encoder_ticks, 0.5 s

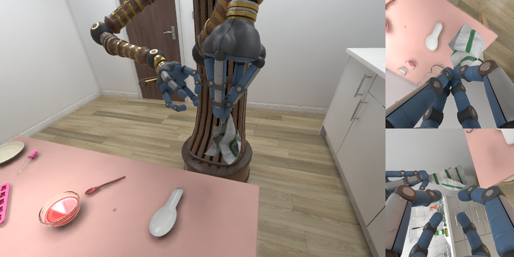R joints 41 63 -114 114 -18 -25 -57, 643 153 1051, 52 81 -26, -69 23 -68, 50, tips 0 -35 179, 35 0 179, 0 35 179, -35 0 179. L joints -28 47 51 104 -27 -116 -42, 764 307 1103, 33 -8 -94, -94 10 -34, 9, tips 0 22 176, 9 6 183, 1 -6 182, -8 5 183. Torso joints 451. Camera 1124 434 1309, -72 -41 -56, -46 89 -7
2517,2768,746,3350,1845,1764,1401,50,0,-35,179,35,0,179,0,35,179,-35,0,179,1732,2582,2631,3234,1740,733,1574,9,0,22,176,9,6,183,1,-6,182,-8,5,183,451

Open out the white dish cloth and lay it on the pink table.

2517,2768,746,3350,1845,1764,1401,49,0,-34,179,34,0,179,0,34,179,-34,0,179,1717,2597,2652,3241,1721,731,1522,0,0,22,175,-12,0,173,0,11,174,12,0,173,451
